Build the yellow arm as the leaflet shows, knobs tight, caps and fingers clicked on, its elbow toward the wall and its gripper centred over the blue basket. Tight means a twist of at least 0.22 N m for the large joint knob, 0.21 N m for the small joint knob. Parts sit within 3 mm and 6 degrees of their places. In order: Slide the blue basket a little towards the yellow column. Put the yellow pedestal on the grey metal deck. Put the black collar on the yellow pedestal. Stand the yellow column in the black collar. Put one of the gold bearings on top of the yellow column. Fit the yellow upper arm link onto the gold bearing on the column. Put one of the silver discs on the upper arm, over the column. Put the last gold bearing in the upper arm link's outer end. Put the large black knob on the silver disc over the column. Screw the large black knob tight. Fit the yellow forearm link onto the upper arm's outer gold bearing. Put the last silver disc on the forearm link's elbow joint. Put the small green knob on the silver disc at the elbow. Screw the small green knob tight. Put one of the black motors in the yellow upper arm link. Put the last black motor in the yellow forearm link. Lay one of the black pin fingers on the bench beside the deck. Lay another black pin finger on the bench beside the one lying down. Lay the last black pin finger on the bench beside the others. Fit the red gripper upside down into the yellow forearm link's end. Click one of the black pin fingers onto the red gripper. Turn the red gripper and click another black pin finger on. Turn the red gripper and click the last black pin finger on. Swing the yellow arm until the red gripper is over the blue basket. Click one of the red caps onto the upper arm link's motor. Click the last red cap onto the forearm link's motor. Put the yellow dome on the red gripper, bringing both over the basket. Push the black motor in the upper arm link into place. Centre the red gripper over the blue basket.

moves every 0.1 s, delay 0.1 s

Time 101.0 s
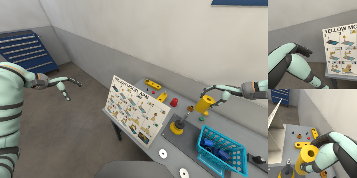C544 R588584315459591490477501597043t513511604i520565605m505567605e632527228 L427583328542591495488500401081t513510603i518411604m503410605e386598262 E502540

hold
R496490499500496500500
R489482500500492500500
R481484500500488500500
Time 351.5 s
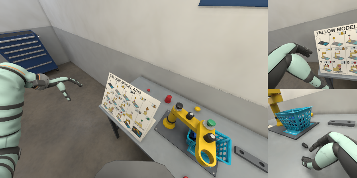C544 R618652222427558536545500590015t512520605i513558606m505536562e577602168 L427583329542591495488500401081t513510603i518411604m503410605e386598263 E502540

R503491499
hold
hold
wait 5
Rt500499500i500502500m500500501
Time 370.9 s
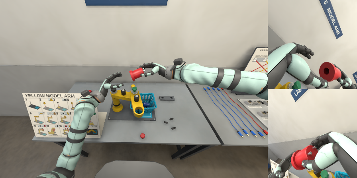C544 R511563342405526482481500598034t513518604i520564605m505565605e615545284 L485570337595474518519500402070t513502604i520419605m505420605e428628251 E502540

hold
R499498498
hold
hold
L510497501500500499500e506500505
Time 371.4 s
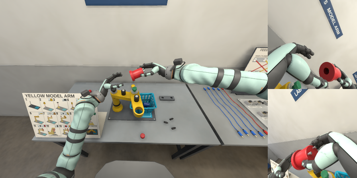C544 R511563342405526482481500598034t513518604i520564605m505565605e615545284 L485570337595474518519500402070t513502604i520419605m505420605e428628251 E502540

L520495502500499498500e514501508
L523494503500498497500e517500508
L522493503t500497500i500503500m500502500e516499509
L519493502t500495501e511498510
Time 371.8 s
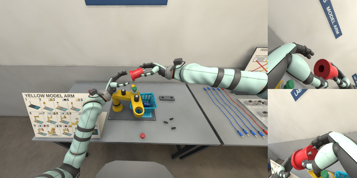C544 R511563341405526482481500598034t513518604i520564605m505565605e615545284 L492569338594472520520499402070t513502604i520419605m505420605e433628254 E502540

L515494502t500487501i500507501m500506500e506498510
L508496500t500498500i500502500m500501500e502498506
Lt500503499i500499500e500499502
hold
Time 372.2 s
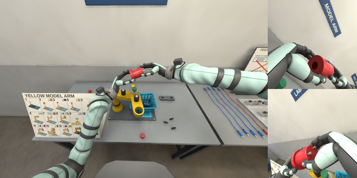C544 R511563341405526482481500598034t513518604i520564605m505565605e615545284 L499567339594471520521499402058t513495605i520425605m505423605e436627257 E502540

Lt500499500i500503500m500503500
Lt500492500i500509500m500509500
Lt500488500i500512500m500512500
Lt500498500i500501500m500501500
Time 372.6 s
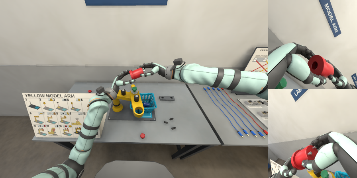C544 R511563341405526482481500598034t513518604i520564605m505565605e615545284 L498567339594471520521499402052t513493605i520429605m505428606e436627257 E502540

Lt501487499i500506500m500505499
L499498499t502473495i499512498m500511497
Lt503465491i499518497m499516495
Rt502528490i498484496 Lt502467491m499515496
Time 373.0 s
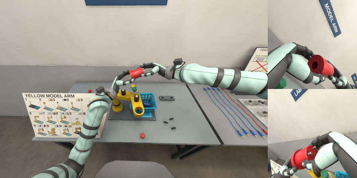C544 R511563342405526482481500598034t513518604i520564605m505565605e615545284 L498567339594471520521499402046t513490605i520431605m505431605e436627257 E502540

Lt503464489i498520496m500518495
hold
Lt503465490m500517496
Rt502522494i499488497m500488497 Lt503469492i498518497m500515497
Rt501508498i500496499m500496499 Lt502471493i498516498m500513497
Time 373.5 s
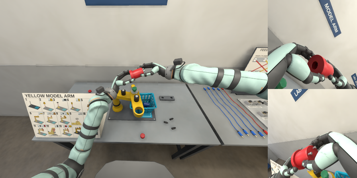C544 R510563342405526482481500598034t513518604i520564605m505565605e615545284 L498567339594471520521499402045t512490605i520432605m505432605e436627257 E502540

Rt500499500i500501500m500501500 Lt502474494i499514498m500512497
Rt500499500m500501500 Lt502477495i499513498m500511498
Rt500499500i499502500m500501500 Lt502478496i499512498m500510498
Rt500498500i500502500m500502500
Rt500493500i500506500m500506500 Lt503475495i498513498m500511498
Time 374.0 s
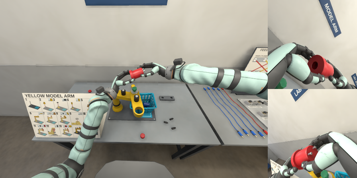C544 R511563341405526482481500598039t512515604i520566605m505567605e615545284 L498567339594471520521499402046t512490604i520432605m505432605e436627257 E502540

Rt500488500i500510500m500512500
Rt500488500i500509500 Lt503473494i498514498m500512497
Rt500493500i500505500m500504500 Lt503471493i499515498m500513497
Rm500499500 Lt503470493i499516498m500514497
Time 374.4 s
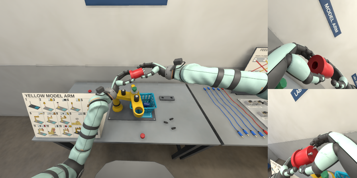C544 R511563341405526482481500598061t512504604i520576605m505578605e615545284 L498567339594471520521499402046t513490604i520432605m505432605e436627257 E502540

hold
Lt503471493
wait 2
Lt503472494i498515498m499513498
R501498499
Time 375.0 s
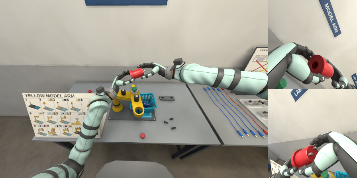C544 R511563341405526482481500598062t512502604i520577605m505577605e615545284 L498567339594471520521499402045t513490604i521432605m506432605e436627257 E502540

R511495501
R522492503 L500498498t503474495m500512497
R527491504 L503498495500503503500i498514498e486496508
R526492502 L505497492499506507500e471490517
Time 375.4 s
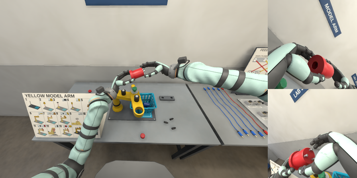C544 R516561342405526482481500598062t512502604i520577605m505577605e618548281 L498567339594471520521499402046t513490604i520432605m505432606e437627257 E502540

R524496498501499497500e510504487 L504497492498509511500t502474495m501511497
R525500495502498493500e510499486 L503499493498511513500t502473494
R527504493502496489500e509495486 L502499495499512514500
R527506492503494485500 L503499495500512514500
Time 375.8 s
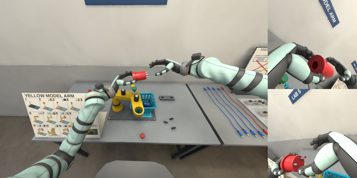C544 R528560342407531481480500598062t512502604i520577605m505577605e623550274 L501567336599486508508499400046t513490605i519432605m505432605e423621266 E502540

R526507491504494484500 L503499495500512514500t502471493i499516497m500513497
R525507492505494484500 L503499495501512515500t502470493
R523506492505494484500 L503499495502512515500
R521506492505494483500 L503499496502512514500t502471493
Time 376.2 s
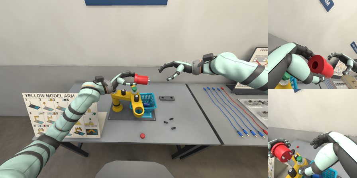C544 R540565339418553476472500596062t512502604i520577605m505577605e627547268 L503568334599508490490499400045t513490604i520432605m505432605e409607278 E502540

R520506491505494483500 L503499496502512514500
R520506489506493484500 L503499496503512514500t502472494i498515498m500512497
R521507488507493484500 L503498495504512514500
R522507487507494484500 L504498495505512514500
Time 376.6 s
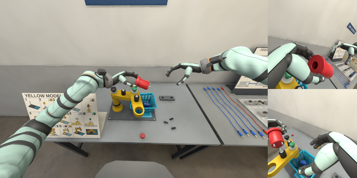C544 R550569335437573475463500593062t512502604i520577605m505577605e628542264 L504569332592529473473498404046t512490604i520432605m505432605e403593286 E502540

R524508486507494485500 L504499495505512513500t503473495i499514498
R525509486506494486500 L503499495506512513500
R523509487505496489500 L503499495507512513500
R518508489503498494500 L503499495507512513500
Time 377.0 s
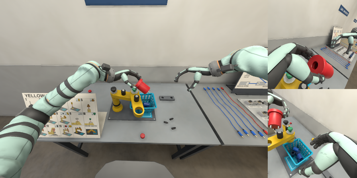C544 R560573331455586478455499589062t512502604i520577605m505577605e631539257 L506570330580547462458498409046t512490605i520432605m505432605e403582293 E502540

R510504493501499497500 L502499494507512512500
L502499494507512512500
L502499494508511511500e512487511
L502500494509512511500
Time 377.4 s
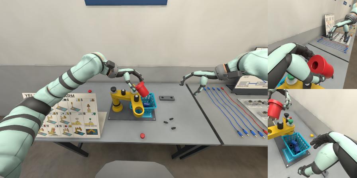C544 R567576327463591480453500588062t512502604i520577605m505577605e632538252 L506571328561565455442498419046t513490605i520432605m505432605e406574299 E502540

R499499499 L502499494510512511500
L502499493510512510500
L501499492510511509500
L501500492511511509500
